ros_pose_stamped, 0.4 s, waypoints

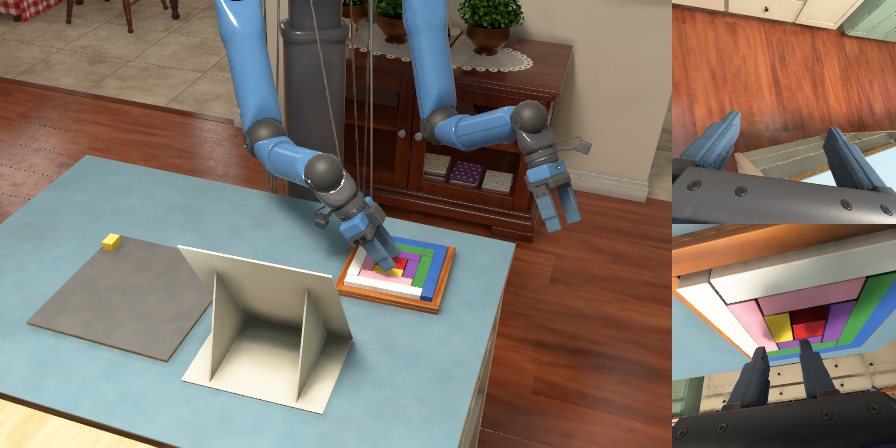R 607 34 62, 29 57 -77, -89 46 0, 35. L 599 402 106, 60 22 -77, 62 -74 27, 94. Base. Camera 1862 -331 1031, -81 16 -56, 18 98 2
right_pose: {position: {x: 0.6072, y: 0.0337, z: 0.0617}, orientation: {x: -0.490, y: 0.804, z: 0.177, w: 0.288}}
right_gripper: {position: 0.0353}
left_pose: {position: {x: 0.5991, y: 0.4023, z: 0.1056}, orientation: {x: 0.867, y: 0.363, z: 0.341, w: 0.015}}
left_gripper: {position: 0.0940}
base: {forward: 0.0000, left: 0.0000, turn_left: 0.000}

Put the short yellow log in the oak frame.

right_pose: {position: {x: 0.5827, y: -0.0382, z: 0.0899}, orientation: {x: -0.408, y: 0.848, z: 0.147, w: 0.304}}
left_pose: {position: {x: 0.5990, y: 0.4022, z: 0.1057}, orientation: {x: 0.867, y: 0.363, z: 0.341, w: 0.015}}
base: {forward: 0.0000, left: -0.0002, turn_left: 0.000}
